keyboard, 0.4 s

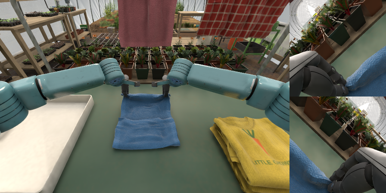R 104 386 481, 0 100 8, 0 -8 100, 0, tips 15 38 125, 21 52 126, 4 53 126. L -96 385 483, 0 100 8, 0 8 -100, 0, tips 16 -38 125, 22 -50 126, 3 -46 125. Base. Head 0 40. Camera 448, 0 64 77, 100 0 0

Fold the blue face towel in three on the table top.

R> r31 s34 i4 L> r31 s36 i4
